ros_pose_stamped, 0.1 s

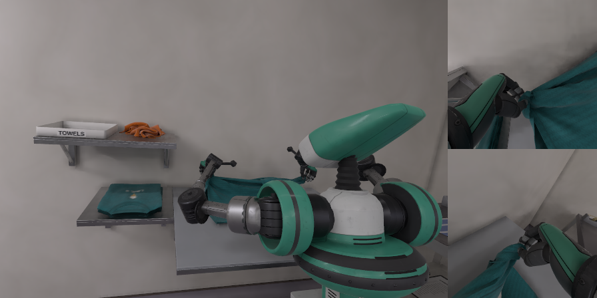R 768 -299 954, 30 -5 -95, 29 -95 14, 0, tips 16 47 121, 22 60 125, 4 58 124, -13 54 122, -27 56 110. L 772 272 956, 44 0 -90, -90 1 -44, 1, tips 16 -45 122, 18 -62 126, 3 -59 125, -12 -54 122, -28 -55 109. Base. Camera -476 514 1354, 95 -24 -19, -22 -97 9
right_pose: {position: {x: 0.7675, y: -0.2985, z: 0.9537}, orientation: {x: 0.975, y: 0.157, z: 0.148, w: 0.047}}
right_gripper: {position: 0.0000}
right_thumb: {thumb_x: 0.0163, thumb_y: 0.0471, thumb_z: 0.1207}
right_index: {index_x: 0.0224, index_y: 0.0597, index_z: 0.1252}
right_middle: {middle_x: 0.0039, middle_y: 0.0578, middle_z: 0.1244}
right_ring: {ring_x: -0.0125, ring_y: 0.0542, ring_z: 0.1216}
right_little: {little_x: -0.0273, little_y: 0.0561, little_z: 0.1096}
left_pose: {position: {x: 0.7718, y: 0.2722, z: 0.9557}, orientation: {x: -0.684, y: 0.694, z: -0.158, w: 0.158}}
left_gripper: {position: 0.0008}
left_thumb: {thumb_x: 0.0161, thumb_y: -0.0446, thumb_z: 0.1217}
left_index: {index_x: 0.0182, index_y: -0.0616, index_z: 0.1261}
left_middle: {middle_x: 0.0031, middle_y: -0.0592, middle_z: 0.1249}
left_ring: {ring_x: -0.0123, ring_y: -0.0543, ring_z: 0.1221}
left_little: {little_x: -0.0279, little_y: -0.0555, little_z: 0.1095}
base: {forward: 0.0000, left: 0.0000, turn_left: 0.000}

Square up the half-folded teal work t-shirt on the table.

right_pose: {position: {x: 0.7809, y: -0.2989, z: 0.9314}, orientation: {x: 0.967, y: 0.187, z: 0.163, w: 0.052}}
right_gripper: {position: 0.0002}
right_thumb: {thumb_x: 0.0195, thumb_y: 0.0683, thumb_z: 0.1088}
right_index: {index_x: 0.0199, index_y: 0.0430, index_z: 0.1189}
right_middle: {middle_x: 0.0044, middle_y: 0.0504, middle_z: 0.1210}
right_ring: {ring_x: -0.0126, ring_y: 0.0541, ring_z: 0.1216}
left_pose: {position: {x: 0.7868, y: 0.2728, z: 0.9333}, orientation: {x: -0.684, y: 0.691, z: -0.164, w: 0.166}}
left_gripper: {position: 0.0000}
left_thumb: {thumb_x: 0.0195, thumb_y: -0.0692, thumb_z: 0.1086}
left_index: {index_x: 0.0194, index_y: -0.0406, index_z: 0.1180}
left_middle: {middle_x: 0.0042, middle_y: -0.0509, middle_z: 0.1208}
left_ring: {ring_x: -0.0123, ring_y: -0.0540, ring_z: 0.1220}
